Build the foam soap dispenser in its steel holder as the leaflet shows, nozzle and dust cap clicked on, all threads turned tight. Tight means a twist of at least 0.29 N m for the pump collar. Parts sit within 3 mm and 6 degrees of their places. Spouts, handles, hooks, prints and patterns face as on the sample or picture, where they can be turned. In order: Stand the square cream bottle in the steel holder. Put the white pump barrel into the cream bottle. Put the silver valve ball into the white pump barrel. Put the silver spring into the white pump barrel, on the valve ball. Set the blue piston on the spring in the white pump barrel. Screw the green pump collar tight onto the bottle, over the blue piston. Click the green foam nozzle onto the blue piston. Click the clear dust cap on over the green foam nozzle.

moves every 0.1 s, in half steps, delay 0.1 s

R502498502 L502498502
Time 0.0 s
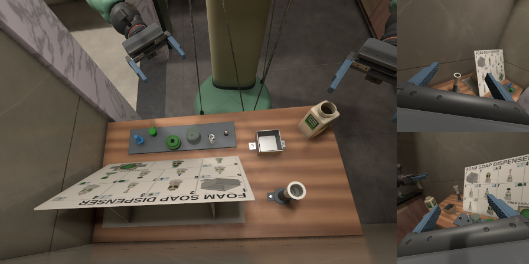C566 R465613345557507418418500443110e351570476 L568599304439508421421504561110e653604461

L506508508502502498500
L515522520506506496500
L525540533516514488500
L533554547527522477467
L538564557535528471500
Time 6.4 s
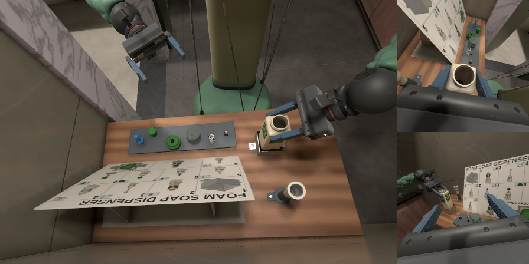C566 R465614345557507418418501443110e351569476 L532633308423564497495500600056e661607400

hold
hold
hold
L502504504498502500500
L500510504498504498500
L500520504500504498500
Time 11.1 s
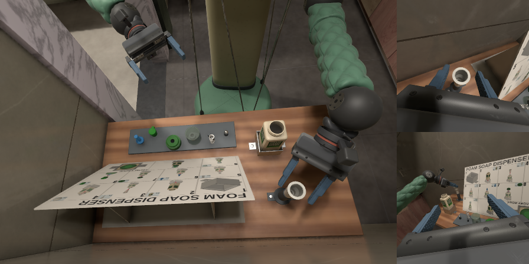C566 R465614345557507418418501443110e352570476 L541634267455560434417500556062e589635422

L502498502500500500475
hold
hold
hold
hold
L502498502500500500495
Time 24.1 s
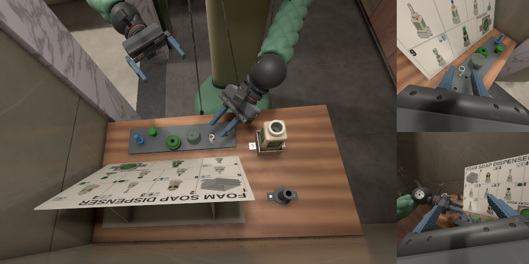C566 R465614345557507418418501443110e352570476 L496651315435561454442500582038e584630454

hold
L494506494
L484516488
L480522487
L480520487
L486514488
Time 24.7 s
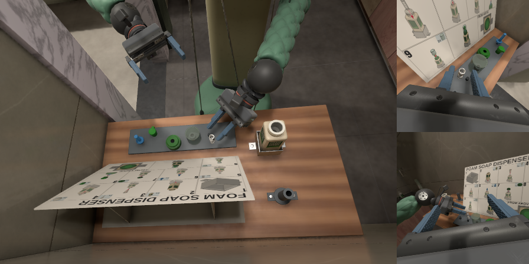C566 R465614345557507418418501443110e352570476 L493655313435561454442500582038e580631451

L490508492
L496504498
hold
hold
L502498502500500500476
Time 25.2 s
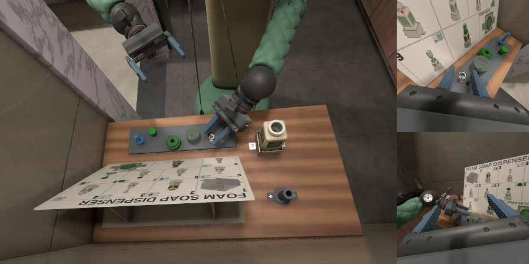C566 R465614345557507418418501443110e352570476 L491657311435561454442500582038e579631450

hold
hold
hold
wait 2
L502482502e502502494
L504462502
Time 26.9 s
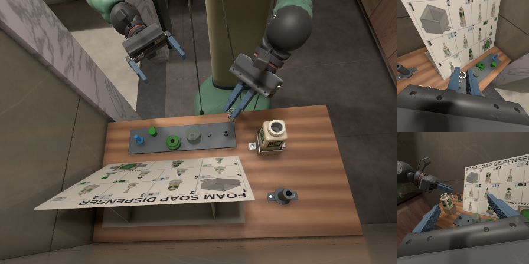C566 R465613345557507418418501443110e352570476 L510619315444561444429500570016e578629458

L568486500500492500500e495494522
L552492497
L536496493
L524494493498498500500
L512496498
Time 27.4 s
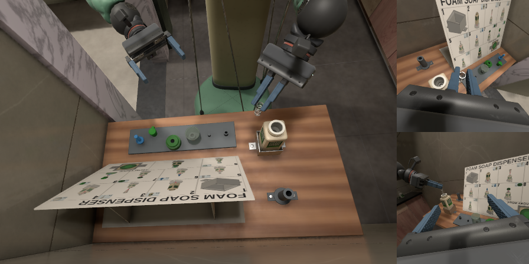C566 R465614345557507418418501443110e352570476 L524616314447561441426500567016e580628460

hold
hold
hold
hold
L518498492
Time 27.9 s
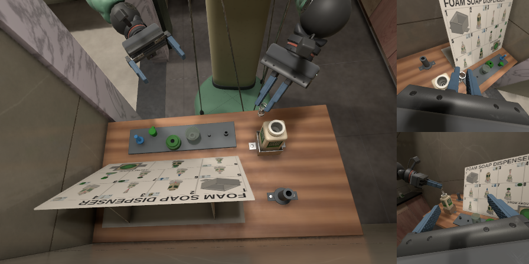C566 R465614345557507418418501443110e352570476 L524616314447561440425500566016e580628461

L533500479
L547504471
L551512469e541510467
L539522477e533504479
L520530491
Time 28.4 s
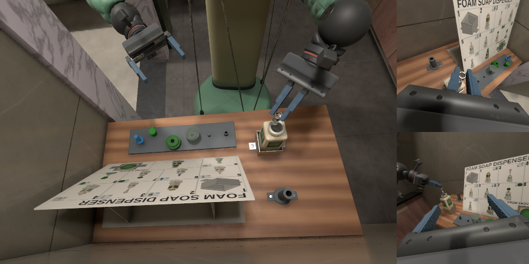C566 R465614345557507418418501443110e352570476 L534619307447561441425500566016e588630454

L506536500500500500500
L502538502
L502534502
L502532502
L502524502
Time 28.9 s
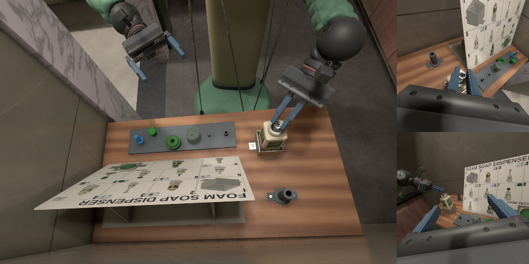C566 R465614345557507418418501443110e352570476 L535628307447561441425500566016e589629458

L502516502
L502506502
L502500502
hold
hold
L502498502500500500510
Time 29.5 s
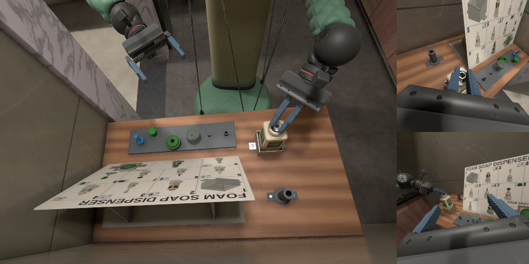C566 R465614345557507418418501443110e352570476 L535631307447561441425500566016e589628458

hold
hold
hold
L498496504
L492494506
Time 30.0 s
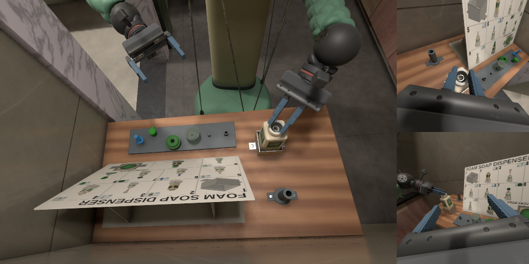C566 R465614345557507418418501443110e352570476 L535631307447561441425500566026e589628458

L470494509500504500500e488502498
L436496510500508500500e476504489
L408498508500516500512e471510475
L390498509498526502500e479514459
L384498509498532502500e491518444
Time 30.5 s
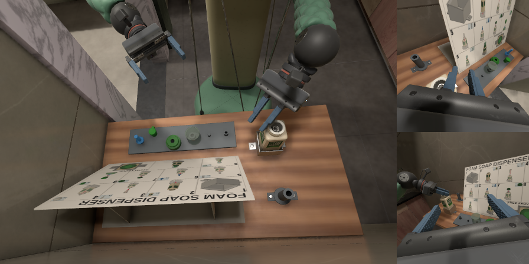C566 R465614345557507418418501443110e352570476 L516630309441561447433500574038e584630454

L384500511500534502500e490516438
L384502511500534502500e486516432
L386504511500534502500e482516430
L384508511500534502500e478514429
L386510511500534502500e474512427
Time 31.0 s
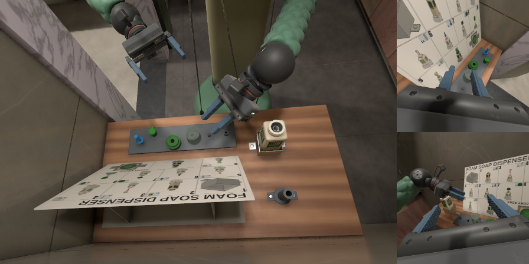C566 R465614345557507418418501443110e352570476 L485632311427560466458500591038e580634437

L386516511498534502500e470510425
L388522511498534502500e468508423
L390526511500534502500e464504423
L390532509500534502500e460502421
L400540507500530502500e458500427
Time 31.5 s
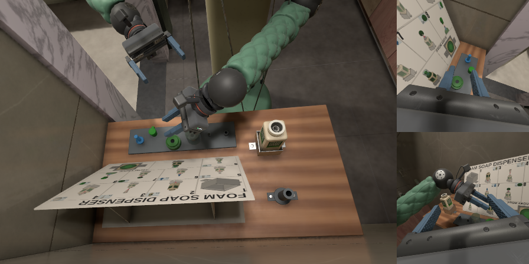C566 R465614345557507418418501443110e352570476 L455639313420559489487500599038e572636418

L410546506500526502500e458498437
L428544506500518502500e463496453
L448536505500510502500
L468526503500504500500
L484512502
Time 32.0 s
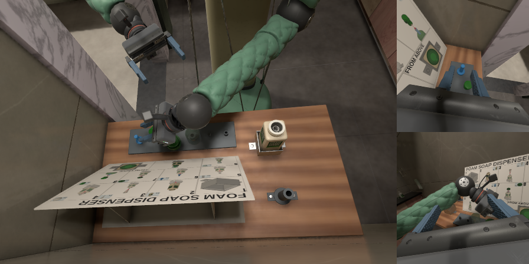C566 R465614345557507418418501443110e352570477 L438650314419558501501500600038e564635409

L496502502
L502500502
hold
hold
hold
L490510502
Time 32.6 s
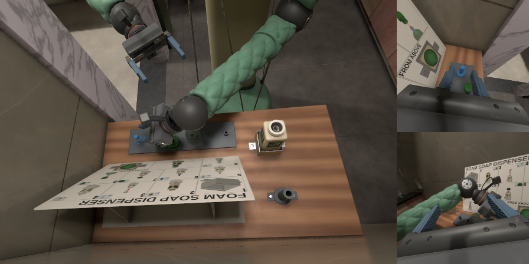C566 R465614345557507418418501443110e352570477 L437650314419558501501500600038e563635409

L478522503
L470528503
L472528501
L480522501
L486514502
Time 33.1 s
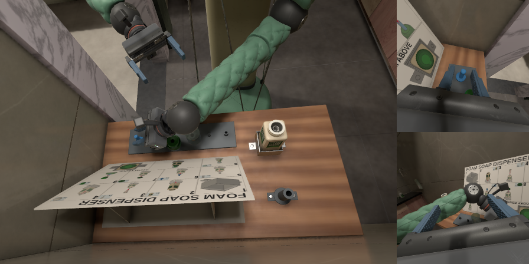C566 R465614345557507418418501443110e352570477 L430657314419558501501500600038e559634408

L496506502
hold
hold
L502496502500500500472
hold
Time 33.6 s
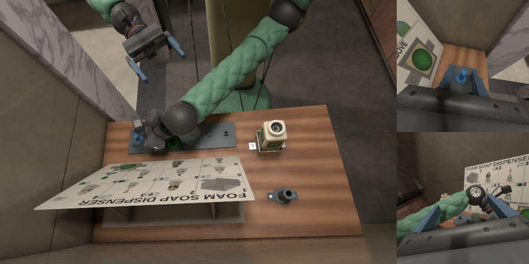C566 R465614345557507418418501443110e352570477 L430658314419558501501500600038e558634408

hold
hold
L502498502500500500497
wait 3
L502482500
L504466502
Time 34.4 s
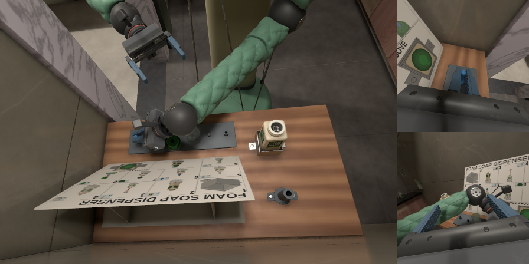C566 R465614345557507418418501443110e352570477 L430658314419558501501500600011e558634408

L516456502
L532460505500496502500
L560456506500490502500
L582454510500484500500e543506543
L598452507500480500500
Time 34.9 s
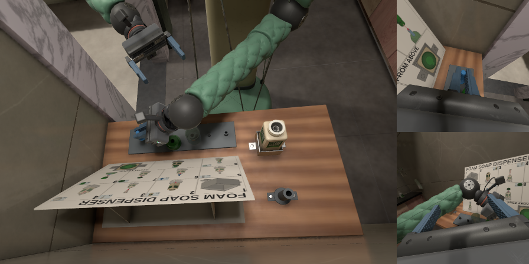C566 R465614345557507418418501443110e352570477 L438648315419558497496500600011e564635414

L606456507500478500500
L604458509500476500500
L604460507500476500500
L604460507500476500500e540494563
L608462507500476500500e542492563
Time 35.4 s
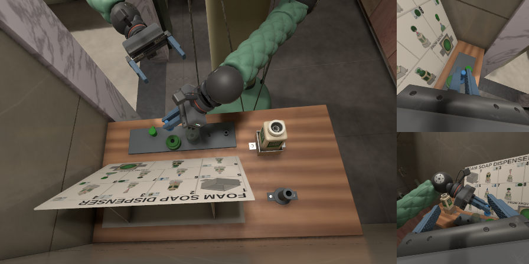C566 R465613345557507418418501443110e352570476 L465637317421558480476500597011e576635432

L610462507500474500500e536490565
L608464505500476502500
L608464505500476500500
L610462503500474500500
L610462503500474500500e525484555
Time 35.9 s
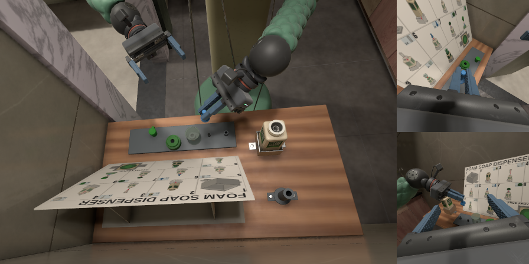C566 R465613345557507418418501443110e352570476 L493628318427558464455500589011e585632448

L608466501500476500500e529484547
L606468499498478500500e527486541
L594470498498482500500e523490531
L576476496500488500500e522494515
L556482495
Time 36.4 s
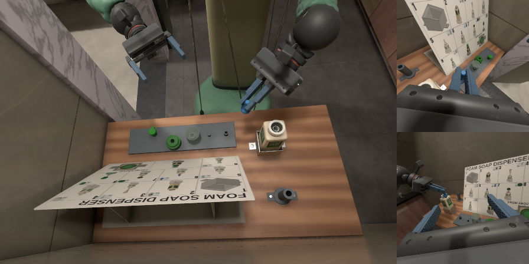C566 R465614345557507418418501443110e352570476 L519619318435558450439500579011e593628458

L538488493500498500500
L524492493
hold
hold
L502498502
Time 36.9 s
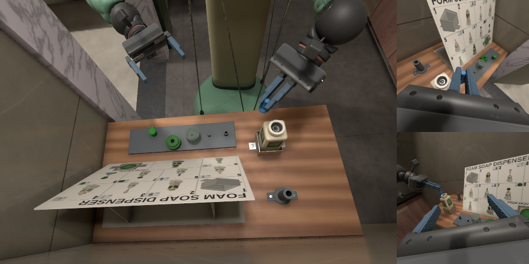C566 R465614345557507418418501443110e352570476 L526618316436558449438500578011e596628457

hold
hold
hold
L516498488
L529498473
L541504461
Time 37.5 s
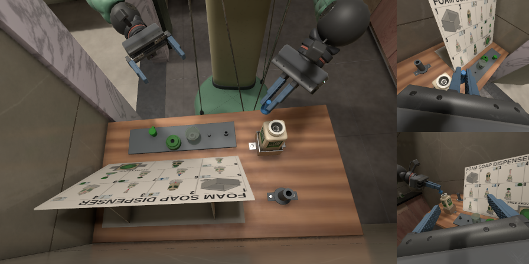C566 R465614345557507418418501443110e352570476 L529618313436558450438500578011e598629454

L543510457
L529522471
L516528488
L506530500e508496508
L502524504
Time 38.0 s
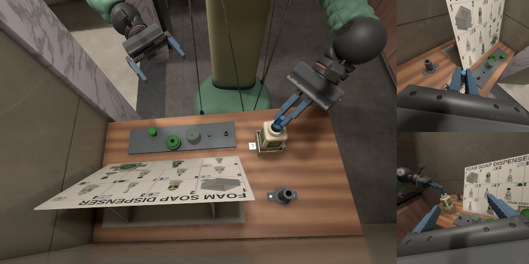C566 R465614345557507418418501443110e352570476 L535624307436558450438500578011e603629450

L502524502
L502524502
L502520500
L502516500
L500510500
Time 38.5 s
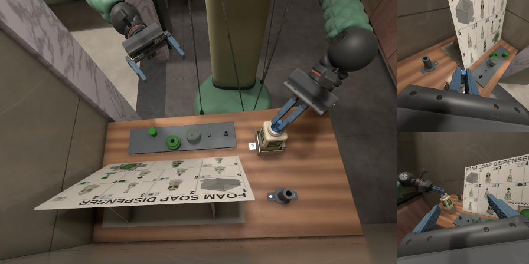C566 R465613345557507418418501443110e352570476 L535628307436557449438500578011e603629452

hold
hold
hold
L502504500
L502504502502500500518
L502502502
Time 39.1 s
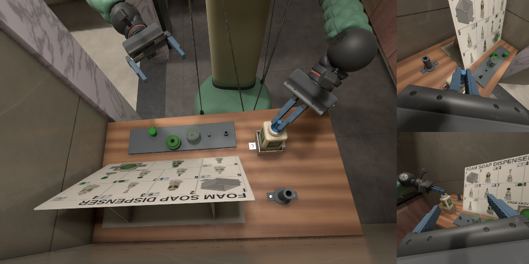C566 R465614345557507418418501443110e352570476 L535629307436557449438500578011e603629451

hold
hold
L502494502
L504484506
L504472506500500498500
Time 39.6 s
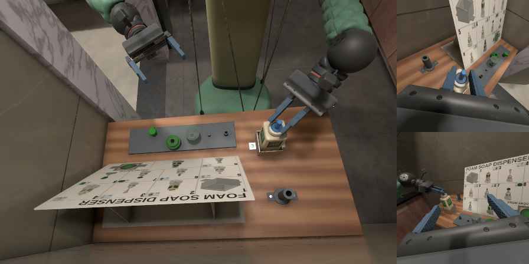C566 R465614345557507418418501443110e352570476 L534629307436558450438499578029e603629451

L484454496502504496500
L456444483506508492540
L429450474512514484540e471530381
L415468472515520476540
L409486476517522474523
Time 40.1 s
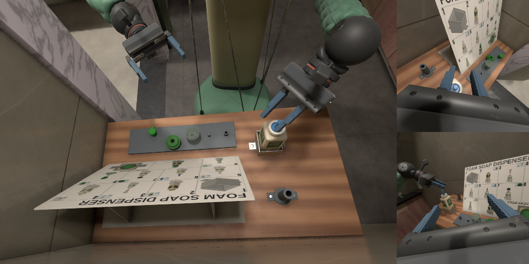C566 R465614345557507418418501443110e352570476 L524618303438566458444500583058e597634430

L404500483517522472500
L404514493515522472500e451506381
L410524498513522472500e455500395
L412536504513522472500e454496409
L412544508513522472500e450492417
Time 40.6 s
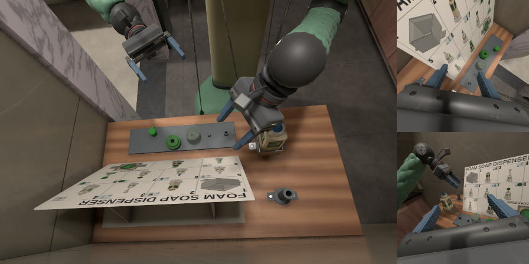C566 R465614345557507418418501443110e352570477 L499622300452585479461501592070e585635401

L420550514511522472500
L422554518509522470500
L427560524507522470500
L429564526507522468500e457488447
L435566530505522468500e459486449
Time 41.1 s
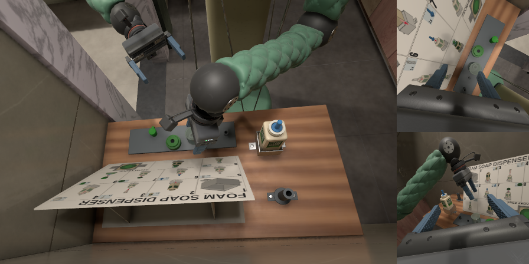C566 R465614345557507418418501443110e352570477 L478637304475597495480500598070e573633386

L439566528503522470500e455486455
L443570530503520474500e455490467
L449566527501516478500e457490475
L465554521500510488500e470494487
L476542515500504494500e480496499
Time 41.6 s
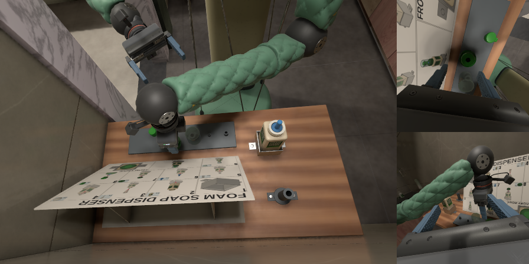C566 R465614345557507418418501443110e352570477 L462655311499600500497500600070e564630379

L490526508e486500500
L496510506
hold
hold
hold
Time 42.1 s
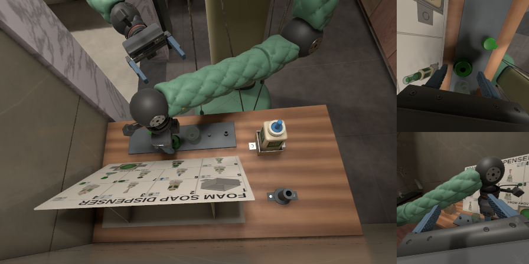C566 R465614345557507418418501443110e352570477 L460660312500600500498500600070e563631380

L500510500
L500522502
L502528502
L502524502
L502520502
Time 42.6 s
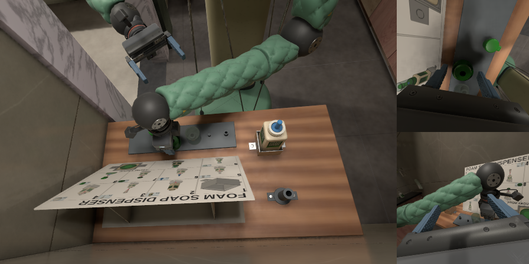C566 R465614345557507418418501443110e352570477 L460666312500600500498500600070e563631381

L502512502
L502504500
hold
hold
L502496502500500502476
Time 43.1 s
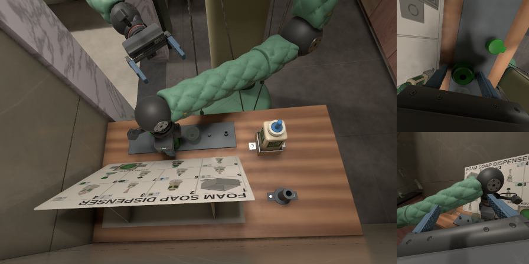C566 R465614345557507418418501443110e352570477 L460668312500600500498500600070e563631381

hold
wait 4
L502498502500500500496
hold
hold
L502480502e496494486
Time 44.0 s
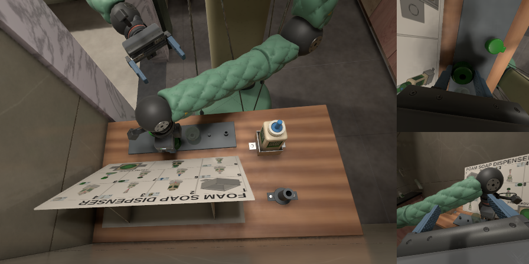C566 R465614345557507418418501443110e352570477 L460668312500600500498500600048e564631382

L504458502
L518430500500504500500
L536414501500506500500
L558406498500508500500e529498477
L574412498500510498500e541498475
